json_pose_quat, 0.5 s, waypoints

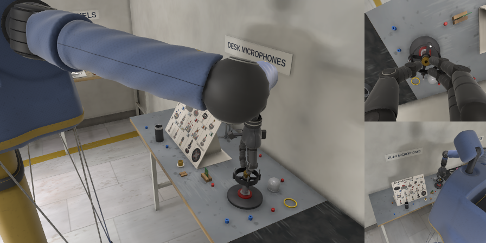R 638 -506 156, 2 3 -100, 56 83 3, 14, tips 0 -19 176, 15 18 178, -15 18 178. Base. Camera -54 -1106 797, 49 74 -45, 82 -57 -3
{"arm": {"position": [0.638, -0.506, 0.156], "rotation": [0.005, 0.291, 0.957, 0.015], "gripper": 0.014, "thumb": [0.000, -0.019, 0.176], "index": [0.015, 0.018, 0.178], "middle": [-0.015, 0.018, 0.178]}, "base": [0.000, 0.000, 0.000]}

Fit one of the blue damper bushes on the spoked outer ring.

{"arm": {"position": [0.579, -0.530, 0.181], "rotation": [0.004, 0.379, 0.925, 0.006], "gripper": 0.020, "thumb": [0.000, -0.022, 0.176], "index": [0.015, 0.021, 0.178], "middle": [-0.015, 0.021, 0.178]}}
